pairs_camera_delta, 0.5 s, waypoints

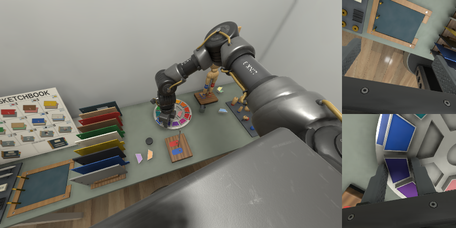R -21 49 731, 0 60 80, 34 -75 56, 37. L -570 112 331, 0 60 80, 91 -34 25, 110. Base. Head -25 53. Camera 642, 0 -60 -80

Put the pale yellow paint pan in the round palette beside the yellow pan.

R: position x=+48 y=-13 z=-21 rotation rx=-1.1 ry=+10.6 rz=+11.9 grip=+28 | L: position x=+0 y=+0 z=+0 | base forward=+0 left=+0 turn_left=+0.0 | head pan=+0.1 tilt=+0.0
